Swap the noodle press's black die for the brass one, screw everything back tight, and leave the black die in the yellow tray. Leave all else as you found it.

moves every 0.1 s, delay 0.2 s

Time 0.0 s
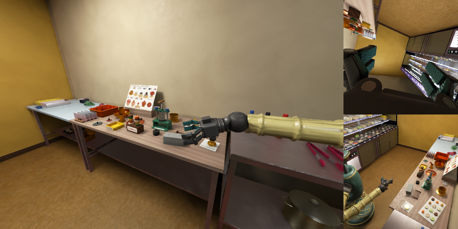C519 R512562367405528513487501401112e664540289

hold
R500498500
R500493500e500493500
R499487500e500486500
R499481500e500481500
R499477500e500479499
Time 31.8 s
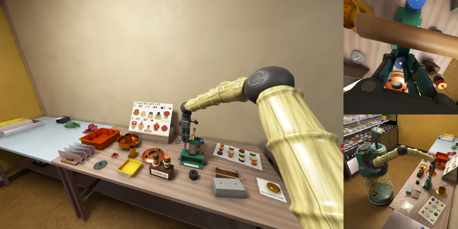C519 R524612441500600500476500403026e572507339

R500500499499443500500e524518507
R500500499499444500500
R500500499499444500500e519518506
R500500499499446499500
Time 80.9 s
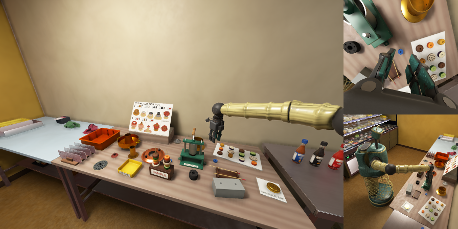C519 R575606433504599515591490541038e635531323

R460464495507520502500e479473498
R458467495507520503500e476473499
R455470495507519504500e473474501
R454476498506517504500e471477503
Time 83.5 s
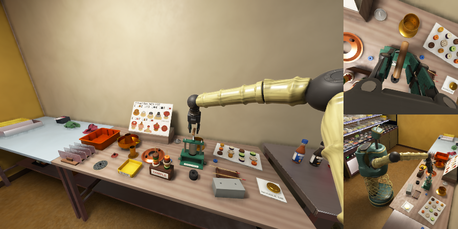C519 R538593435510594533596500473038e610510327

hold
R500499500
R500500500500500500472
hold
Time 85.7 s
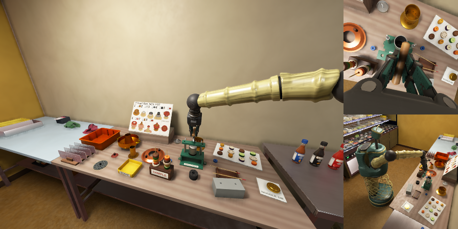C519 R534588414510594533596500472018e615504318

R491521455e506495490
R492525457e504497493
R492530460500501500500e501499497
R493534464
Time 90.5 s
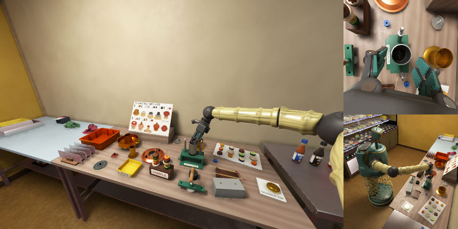C519 R543611434471594518554501584073e633539329

R499500499
hold
hold
R496509501
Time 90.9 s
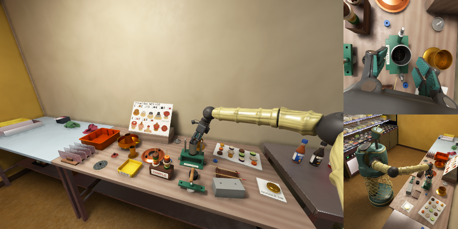C519 R542611434471594518553500585073e633539329

R494518503
R493523505
R493523505e495510509
R494519503e496510508
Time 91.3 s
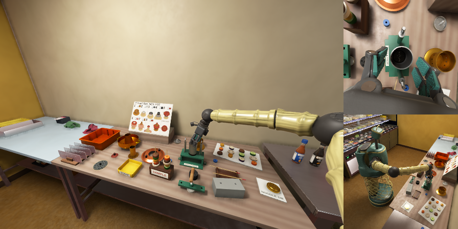C519 R540618435471594518553500585073e631541332

R495514502
R497506501
R498502500
hold
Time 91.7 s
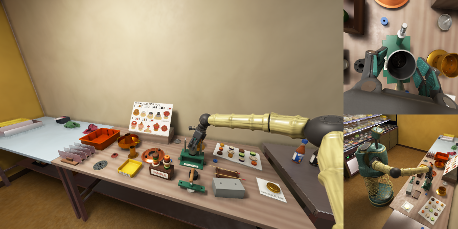C519 R538625436471594518553500585073e630544334

R500500500500500500477
hold
hold
hold
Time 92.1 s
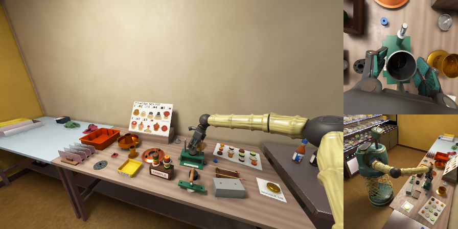C519 R538625436471594518553500585065e630544334

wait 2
R499492499
R499484499
R499471499
R499460499e500487494
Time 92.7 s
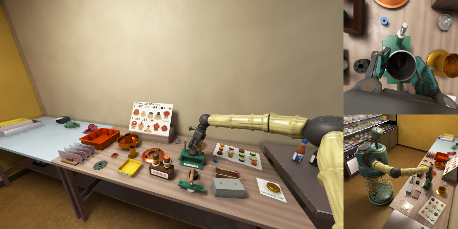C519 R538624436471594518553500585059e630544334

R499451500500501500500e499486494
R499448501
R495446503
R490449507
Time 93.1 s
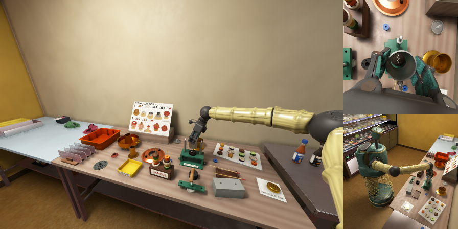C519 R538609436471594518553500585059e629539332

R479463516e475488512
R469480525500501500500e466496521
R464502529e462503525
R464517529501501500500
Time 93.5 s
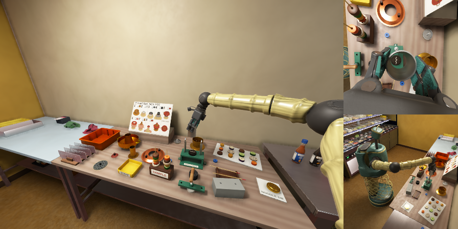C519 R534588441471594518553500585059e622531333

R467527527
R470531525501501500500
R472535524
R474538522e472524521
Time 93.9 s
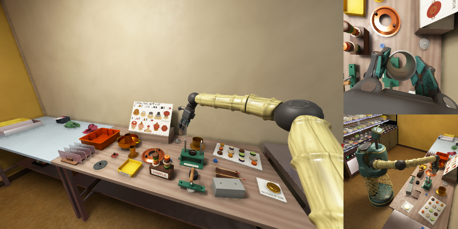C519 R518594453471594518554501584059e605534344

R477541519501501500500e476526519
R481545516e478525516
R485546512e482525514
R488548509e487526511
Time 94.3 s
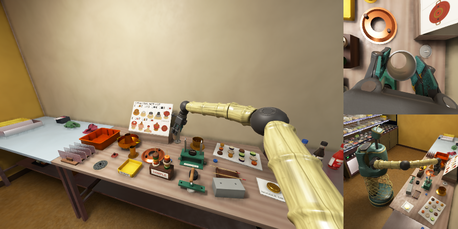C519 R507612463472594518555501583059e592544354

R492548506501501500500e491524509
R497545503e495523508
R499534501
R500524499
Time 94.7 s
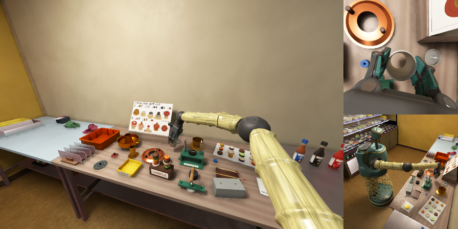C519 R501633467472594519556500583059e585555359

R500515498
R500509499
R501504500
hold
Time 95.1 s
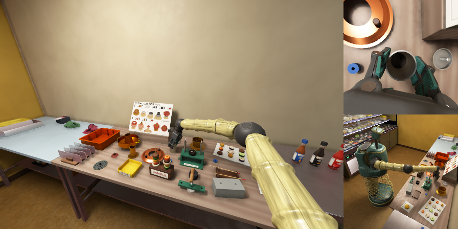C519 R500646468472594519556500583059e584562361

hold
hold
R500502499
R500498499
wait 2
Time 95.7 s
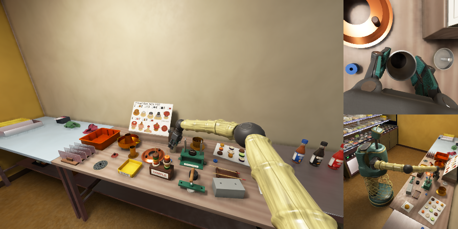C519 R501647468472594519556500583059e584562361

hold
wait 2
R500500500500500500514
hold
hold
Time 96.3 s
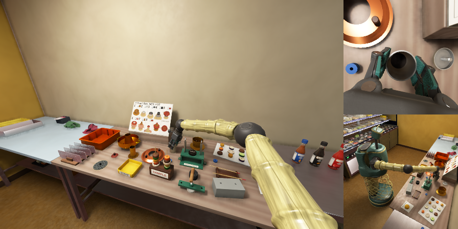C519 R501647468472594519556500583059e584561361

hold
hold
hold
R502490497
R505479495
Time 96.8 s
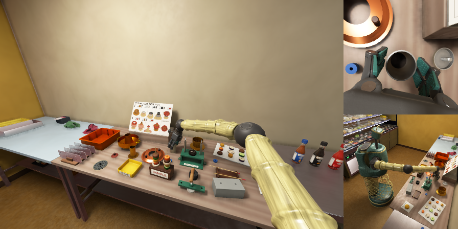C519 R501647468472594519556500583073e584562361

R510466493500498499500
R512460491500495497500e512479492
R513454491500491495500e511477490
R514454490500489494500e508477491
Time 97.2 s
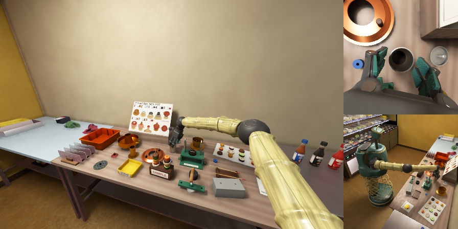C519 R503639466472594519555500583073e587556359

R514453489500487493500e507476490
R516453487500486493500e507477490
R520456484499485493500e511479488
R524462481499485493500
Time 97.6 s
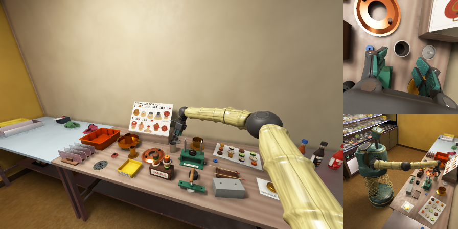C519 R509619462477596516541495591073e591546355

R529477475499485493500
R533494470498484493500
R533512470497484493500e531501487
R529527474497484494500
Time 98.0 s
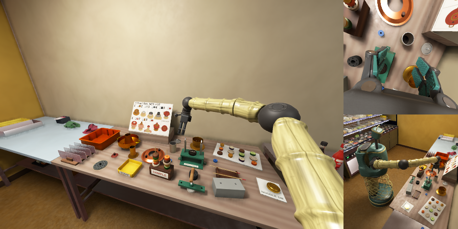C519 R520603453484598512519491598073e599536348

R524538477497484494500
R520542480497485494500
R515543485497486494500e510516501
R510542490497487495500e505519505
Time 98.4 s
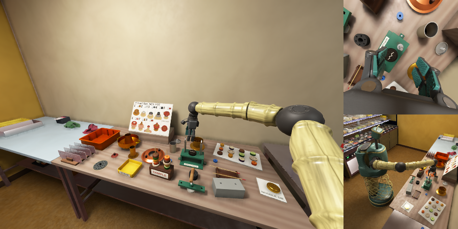C519 R533613441491599506493494600073e611538343

R506533495498488496500
R502521497498491497500
R500511498499494498500
R499505500499497499500
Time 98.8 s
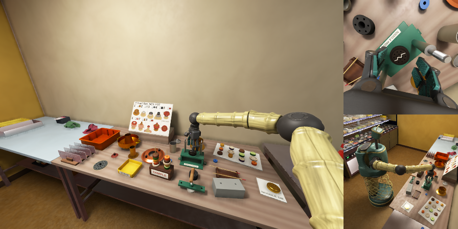C519 R538630436498600501473498596073e614545344

hold
hold
R499499499
hold
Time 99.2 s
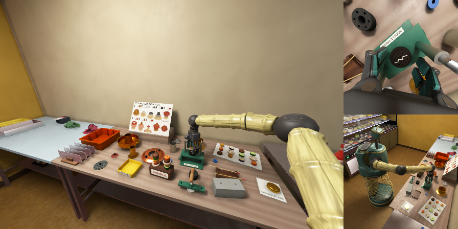C519 R538634436500600499467500595073e613546346

hold
R500500500
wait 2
R500507500
R500515500
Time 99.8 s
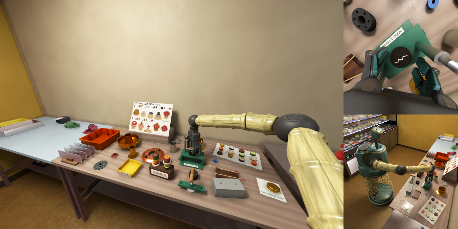C519 R538634436500600499468500595073e613546346

R499516500
R499512500
R500507500e501506501
Re502504500
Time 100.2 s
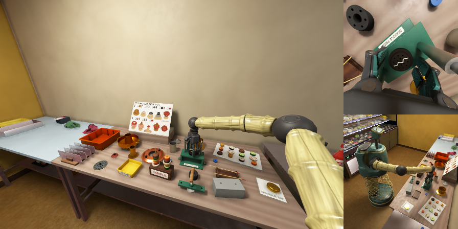C519 R538639436500600499468500595073e612548347

hold
R499499499501500500479
hold
hold
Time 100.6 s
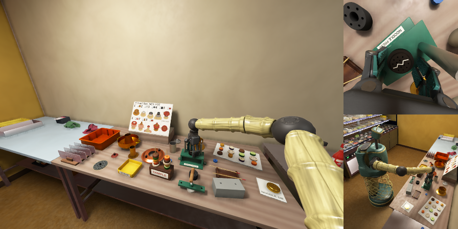C519 R538641437500600500468500595073e613549347

hold
hold
hold
hold
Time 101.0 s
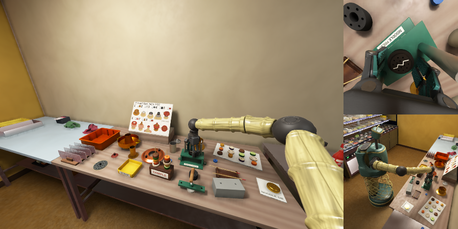C519 R538641436500600500468500595072e613549347

hold
hold
R500500500500500500504
hold
hold
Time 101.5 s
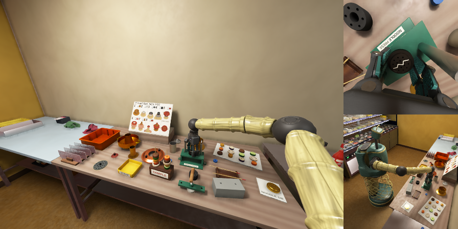C519 R538640436500600500468500595060e613549347

hold
R499500500
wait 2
R500493500
R500484500
R499471499500501500500
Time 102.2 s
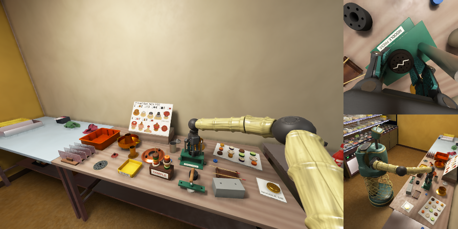C519 R538640436500600500468500595060e613549347

R499460499500503499500e500486495
R498451500500504499500
R498448499500505500500
R494447498500505500500e495478493
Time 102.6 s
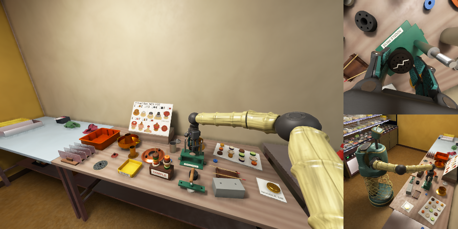C519 R538627436500600500470500595060e613544345

R488448497500504500500e492480495
R478453496500505500500e485479498
R469459494500505500500
R460470492500505500500
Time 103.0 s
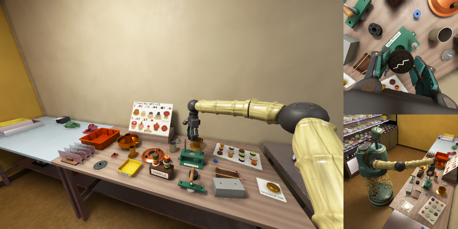C519 R534604436500600500477500597060e611535342

R454480490500506500500e472487506
R450490490500506500500e470491508
R449497490500505500500e468493509
R448501489500505500500e467495509
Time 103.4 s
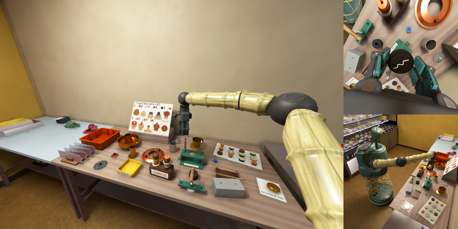C519 R517593432500600500486500599060e600527343

R448502489500506500500e466496508
R448503489501506500500e465496507
R448503490501506501500e464497507
R449502490500506501500e464498506
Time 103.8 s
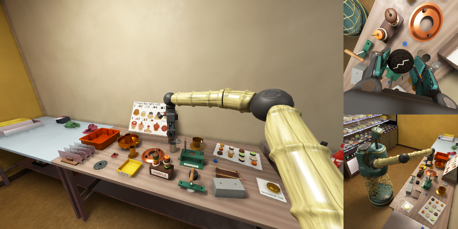C519 R494594427501600500495500600060e585524347

R449502489500506500500e462499506
R449503489501505500500
R449503490501505500500
R449503489500506501500e459502503
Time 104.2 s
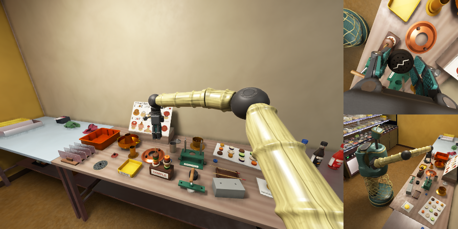C519 R471596422501600500504500600060e569524350

R449503489500506501500e460505502
R449505489500506500500e458506501
R450508490501506500500e457507500
R452515490501505500500e459510500
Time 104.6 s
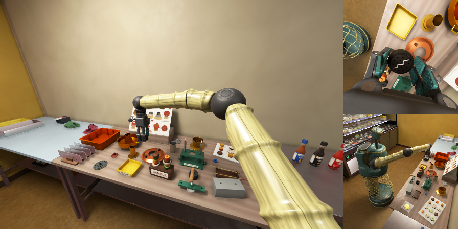C519 R448598418500600499513501599060e550524351

R456523491500505501500
R463533493500505501500
R471540494501505500500
R480545496501505500500e481523506
